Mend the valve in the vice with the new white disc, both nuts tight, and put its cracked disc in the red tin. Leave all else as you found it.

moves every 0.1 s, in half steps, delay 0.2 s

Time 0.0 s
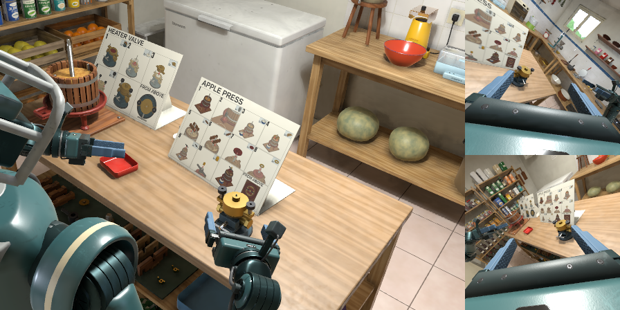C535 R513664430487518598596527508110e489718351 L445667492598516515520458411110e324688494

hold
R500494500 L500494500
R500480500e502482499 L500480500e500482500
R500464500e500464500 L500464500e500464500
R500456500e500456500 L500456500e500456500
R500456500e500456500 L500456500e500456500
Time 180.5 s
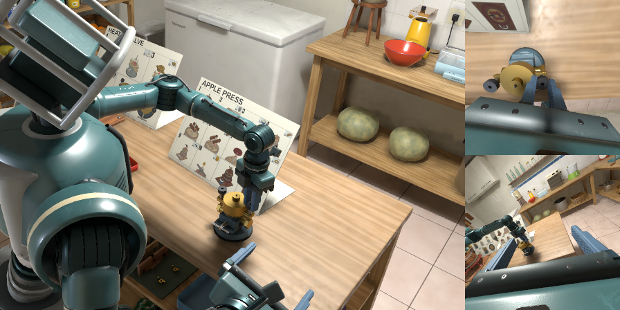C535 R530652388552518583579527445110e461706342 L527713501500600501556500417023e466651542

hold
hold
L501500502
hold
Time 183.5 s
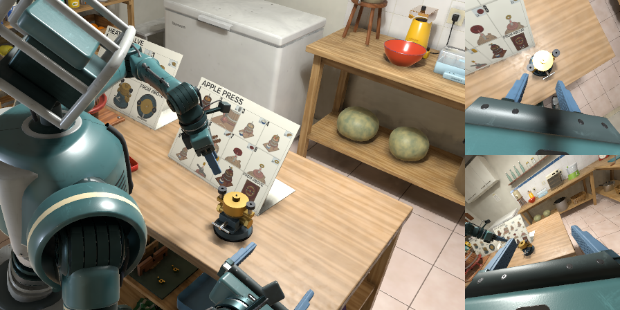C535 R530652388552518583579527445110e461706343 L502684506541591507516501401056e436638562

hold
hold
hold
hold
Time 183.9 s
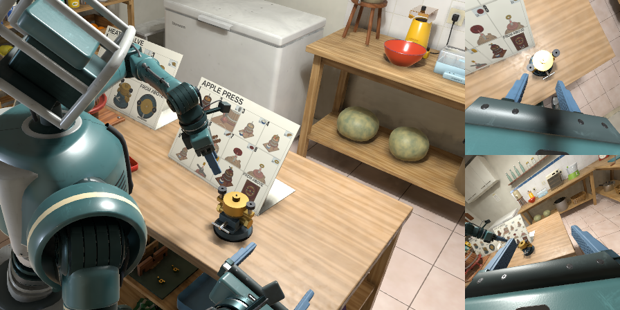C535 R530652388552518583579527445110e461706343 L502684506541591507517501401056e436638562

done
